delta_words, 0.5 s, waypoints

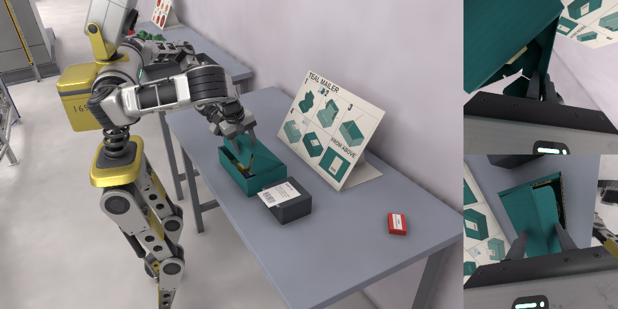R -10 683 1041, 21 97 9, -89 23 -40, 55. L -30 700 1153, 66 23 -72, 55 -80 24, 8. Base. Camera 830, -5 56 82, 100 8 0

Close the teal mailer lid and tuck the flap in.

R left 11 down 32 near 5 tipaway 6 tipright 12 close 7 L left 12 down 22 near 6 tipaway 6 cw 1 tipright 13 close 8 B500500500
